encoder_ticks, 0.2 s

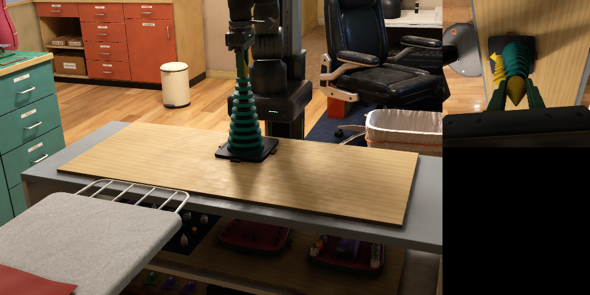R joints -18 24 88 0 68 104, 503 76 268, 0 0 -100, 100 7 0, 30. Torso joints 498. Base. Camera 1922 642 662, -84 -38 -38, -40 92 -5
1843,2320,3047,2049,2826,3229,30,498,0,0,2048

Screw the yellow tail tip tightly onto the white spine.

1843,2321,3046,2049,2825,3536,21,498,0,0,2048
